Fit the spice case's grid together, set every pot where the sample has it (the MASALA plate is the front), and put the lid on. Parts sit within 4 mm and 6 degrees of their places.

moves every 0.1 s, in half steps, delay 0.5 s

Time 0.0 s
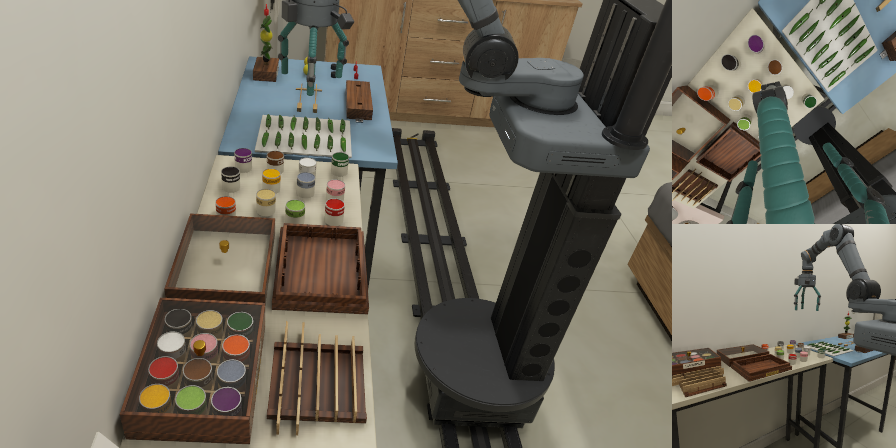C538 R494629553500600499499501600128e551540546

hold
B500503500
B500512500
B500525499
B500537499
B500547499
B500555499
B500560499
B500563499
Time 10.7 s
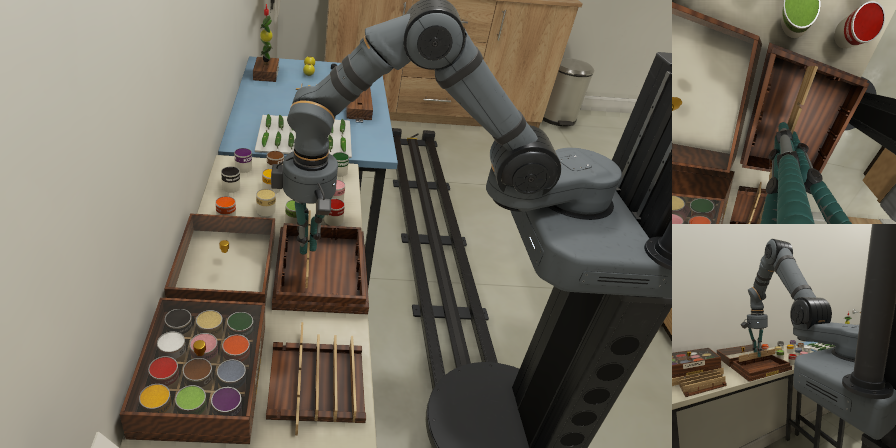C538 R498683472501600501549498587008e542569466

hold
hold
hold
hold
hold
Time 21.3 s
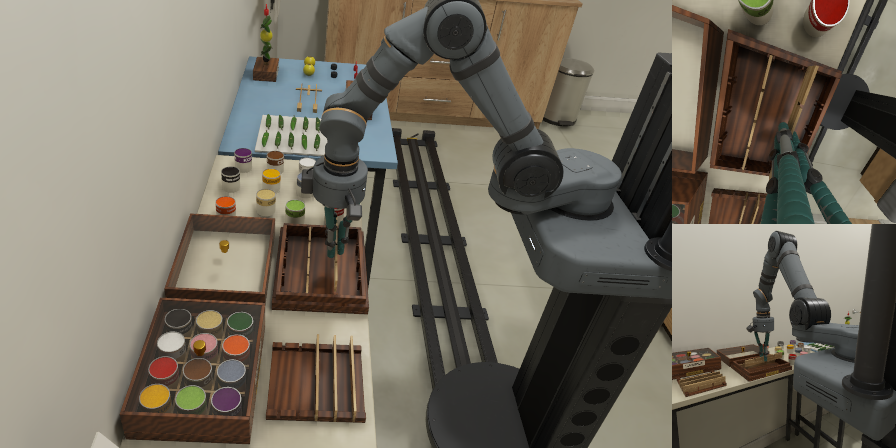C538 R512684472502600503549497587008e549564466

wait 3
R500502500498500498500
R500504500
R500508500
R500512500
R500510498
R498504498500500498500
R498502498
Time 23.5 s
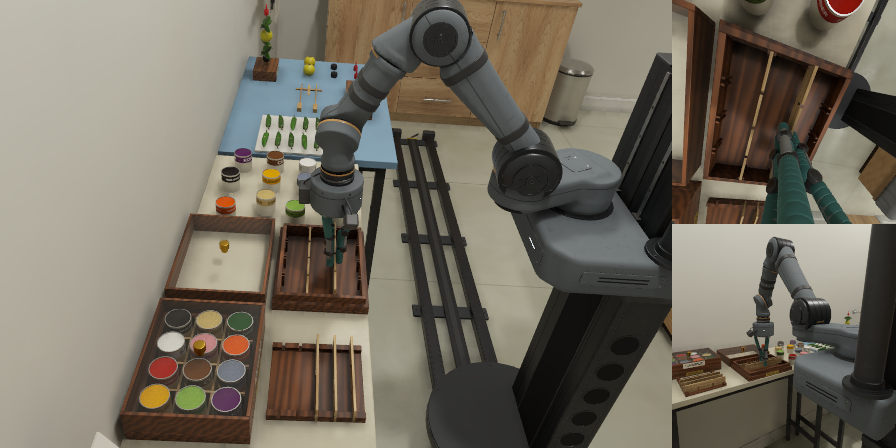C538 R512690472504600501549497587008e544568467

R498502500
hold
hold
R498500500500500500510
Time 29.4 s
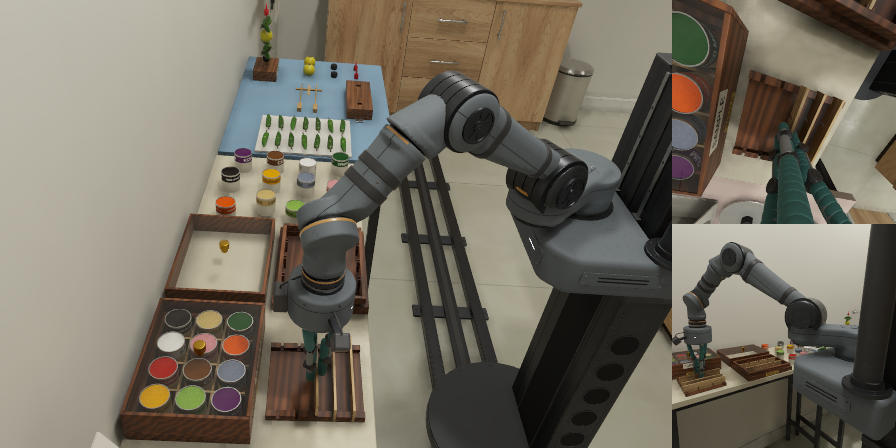C538 R504689400500600500545500589009e547580424

R502498576502462498500
R502500578502462498500
R500500578502462500500
R500500576502462500500
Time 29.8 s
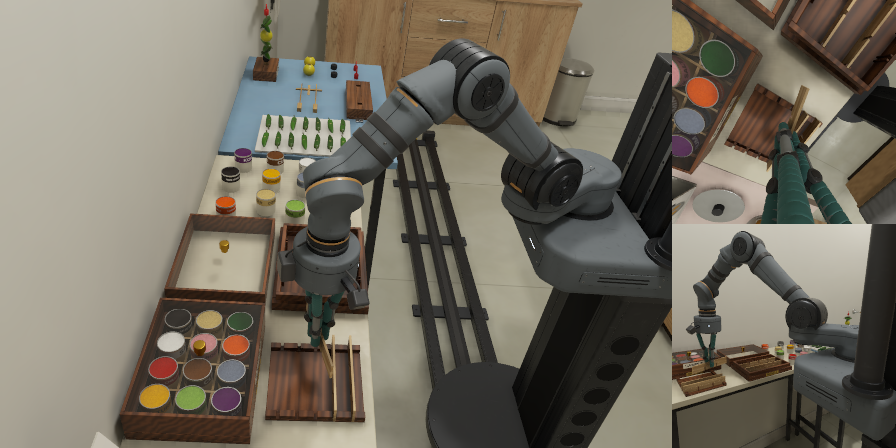C538 R505680412499600500520500598009e550572432

R500500576502462500500
R500500576502462500500e500490538
R502502576504462500500e500492538
R502500574504462500500
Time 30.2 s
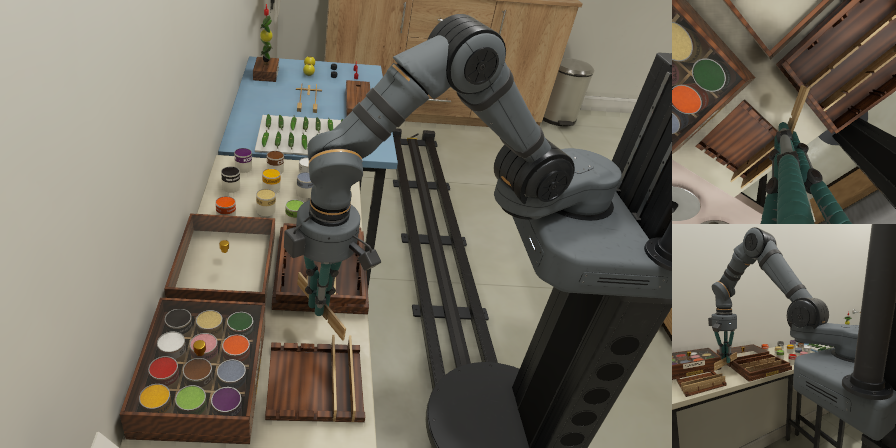C538 R505679429499600501491499600009e550567443

R500500576502462500500
R500500578502462500500
R500500576504462500500
R500502576504462500500
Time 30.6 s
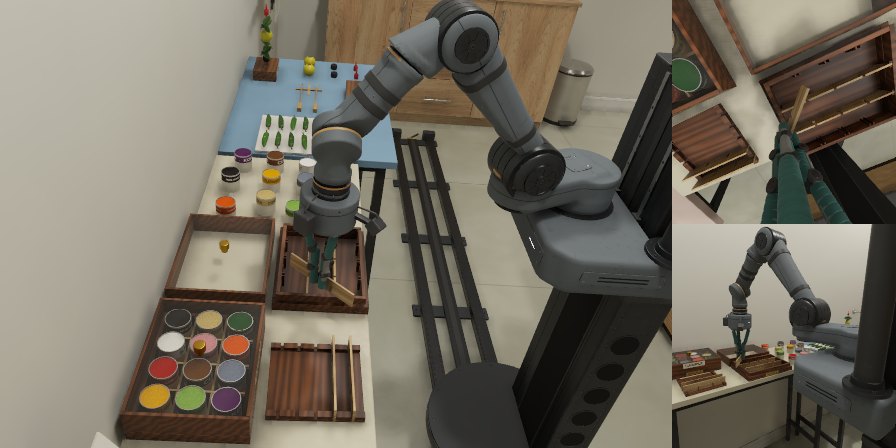C538 R505679446498600500463499593009e549564453

R500506576502462498500
R500508574502464498500
R500514558502470500500
R500518538502478500500
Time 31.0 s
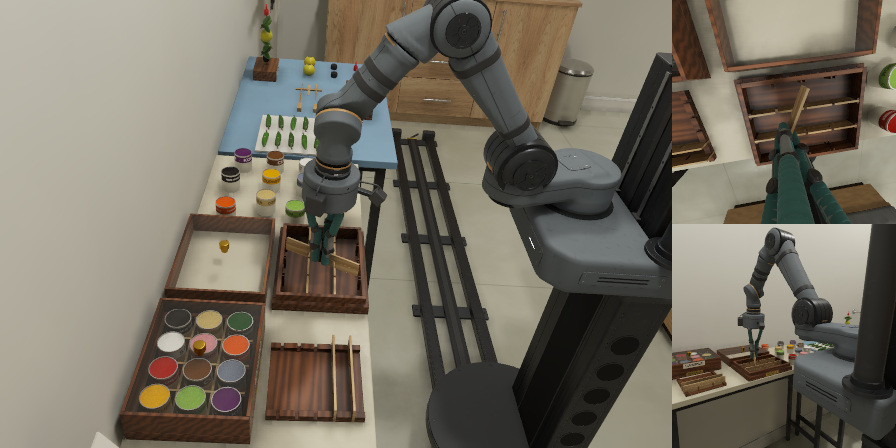C538 R505680463497600501438497579009e549562464

R500514518502488500500
R500508506
R502504500
R500504500
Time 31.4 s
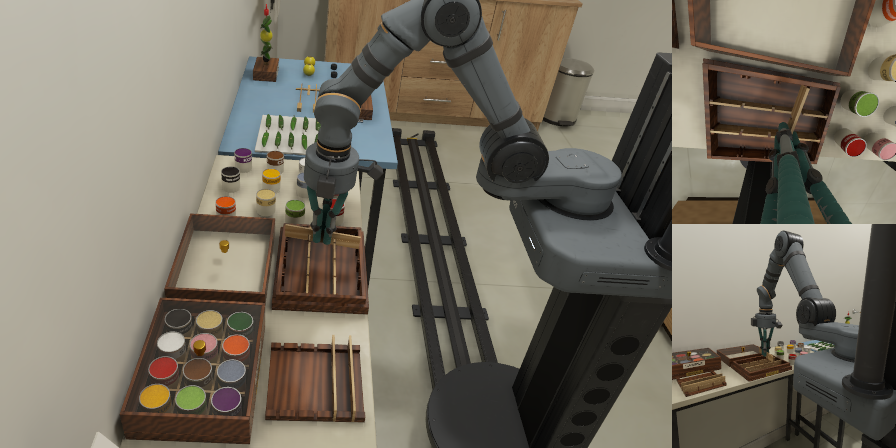C538 R505681479497600502419496558009e548562475

hold
hold
hold
hold
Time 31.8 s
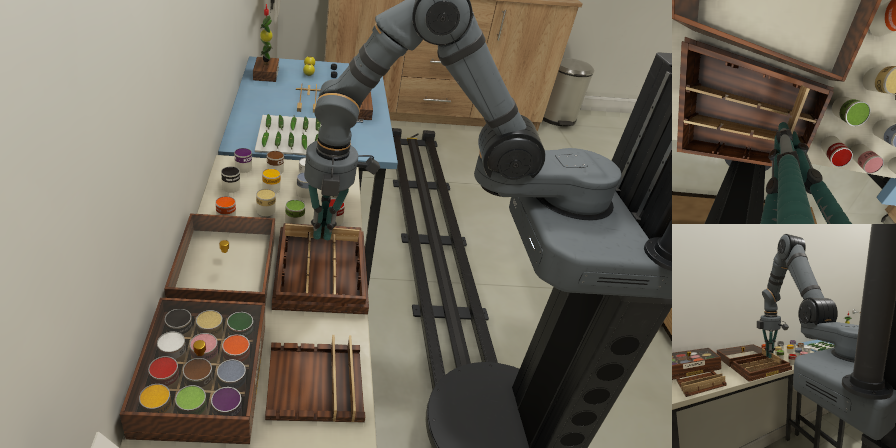C538 R506684484497600502413496549009e546563479

hold
hold
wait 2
R502502500498500498500
R502504500
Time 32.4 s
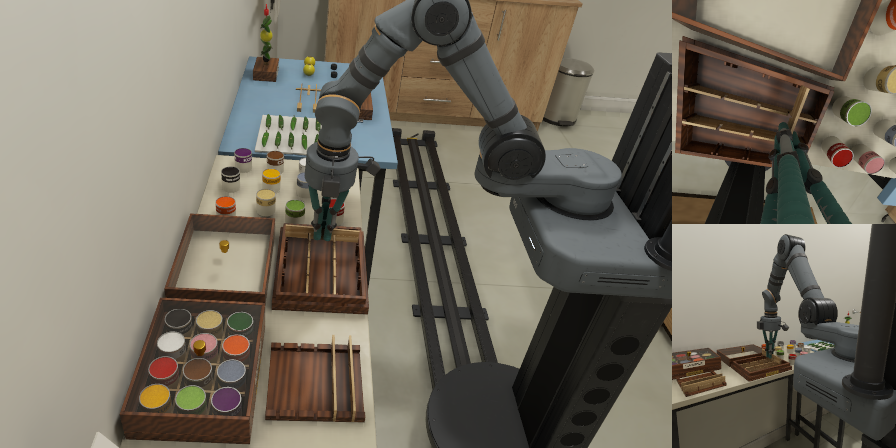C538 R506684484496600502413496549009e546564479

R500508500
R500510500
R500510500
R502506500
R502504500
R500506500
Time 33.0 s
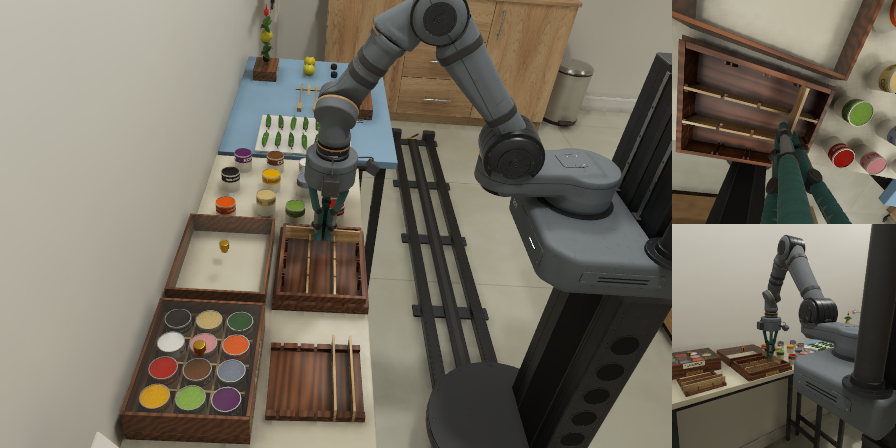C538 R506685485497600502413497549009e545564479

R500510500
R498510500498500498500
R498508500
R500510500
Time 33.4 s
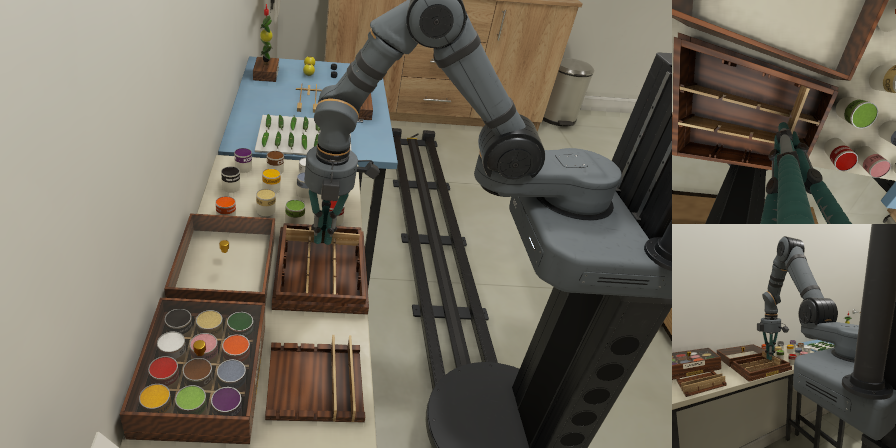C538 R506687484497600502413497549009e544565479

R500512498
R498512498
R498510500
R498508500500500498500
